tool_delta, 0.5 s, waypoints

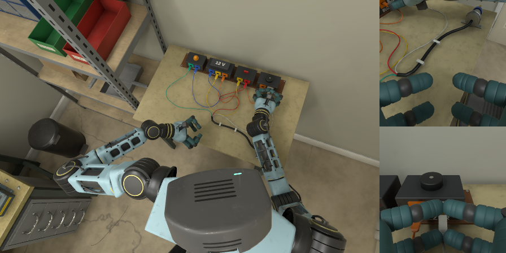R 244 933 457, 36 31 88, 92 0 -38, 0, tips 19 -6 108, 19 7 108, -19 8 108, -19 -8 108. L -67 900 260, 82 57 7, 9 0 -100, 18, tips 19 17 109, 19 -17 109, -19 -17 109, -19 17 109. Base. Camera 983, -12 94 31, 99 13 0

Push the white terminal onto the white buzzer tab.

R504501514500500500501t500500499i500499498m500498500r500502499 L500500500500500500499t500500500i500500500m500501500r500499500 B500500500
